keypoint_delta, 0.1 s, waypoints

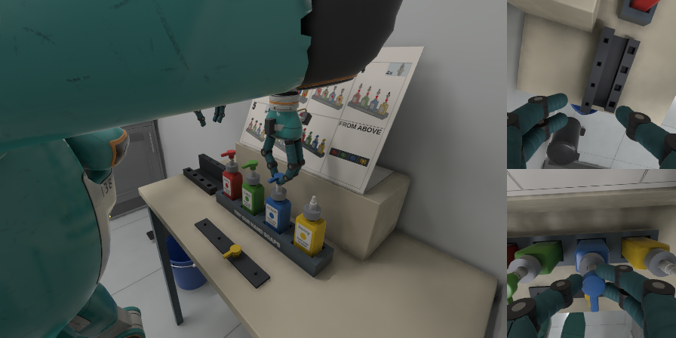R 61 246 474, 0 100 -1, 65 0 -76, 14, tips 0 -17 145, 12 12 146, -12 17 147. L -151 206 807, 1 100 0, -59 0 -81, 50, tips 0 34 145, 12 -33 146, -12 -33 147. Base. Camera 427, 0 44 90, 100 0 0

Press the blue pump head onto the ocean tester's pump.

R501500500508500490489501511t500499500i500500501m500500501 L500502500497499497503499504t500501500i500500500m500499500 B501500500
